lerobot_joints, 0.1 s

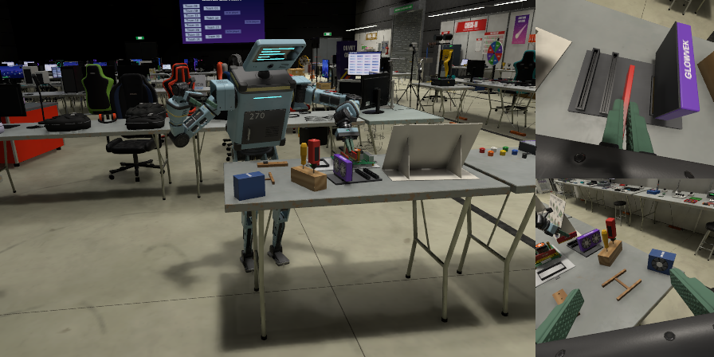R joints 16 46 70 141 -74 88 -15, 319 -388 356, 78 51 -36, 59 -79 17, 110. L joints 100 51 -85 98 -131 53 49, 653 265 122, 68 -12 -73, -17 -99 1, 6. Torso joints 425. Base. Camera 2365 -804 611, -90 32 -30, 35 94 -2
{"right_j1.pos": 15.7, "right_j2.pos": 45.7, "right_j3.pos": 69.7, "right_j4.pos": 141.2, "right_j5.pos": -73.7, "right_j6.pos": 88.3, "right_j7.pos": -15.1, "right_grip.pos": 100, "left_j1.pos": 100.2, "left_j2.pos": 51.4, "left_j3.pos": -84.5, "left_j4.pos": 98.4, "left_j5.pos": -131.0, "left_j6.pos": 52.9, "left_j7.pos": 49.4, "left_grip.pos": 5, "t1.pos": 424.9, "forward.pos": 0.0, "left.pos": 0.0, "turn_left.pos": 0.0}

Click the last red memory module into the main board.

{"right_j1.pos": 15.7, "right_j2.pos": 45.8, "right_j3.pos": 69.8, "right_j4.pos": 141.2, "right_j5.pos": -73.6, "right_j6.pos": 88.3, "right_j7.pos": -14.9, "right_grip.pos": 100, "left_j1.pos": 99.4, "left_j2.pos": 58.6, "left_j3.pos": -86.2, "left_j4.pos": 110.9, "left_j5.pos": -134.6, "left_j6.pos": 54.0, "left_j7.pos": 54.5, "left_grip.pos": 0, "t1.pos": 424.4, "forward.pos": 0.0, "left.pos": -0.2, "turn_left.pos": 0.0}
